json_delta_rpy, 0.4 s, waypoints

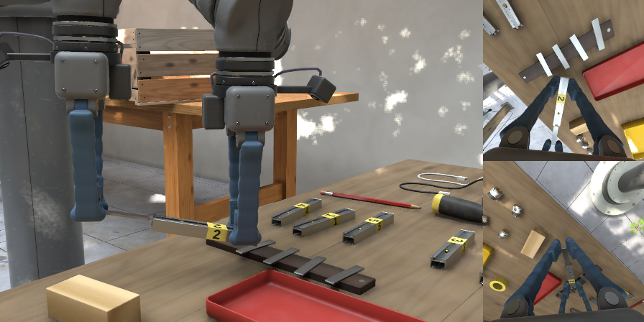R 573 11 807, 0 -4 -100, -96 27 -1, 10. L 616 173 772, -1 -1 -100, 97 -26 0, 17. Camera 1162 -73 971, -89 40 -20, 41 91 -1

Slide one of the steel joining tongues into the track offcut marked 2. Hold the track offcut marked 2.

{"right": {"position": {"x": 1.7, "y": 6.5, "z": -1.7}, "rotation": {"roll": -0.2, "pitch": 0.7, "yaw": 0.0}, "grip": 0.00}, "left": {"position": {"x": 0.1, "y": 0.8, "z": -0.5}, "grip": 0.00}}
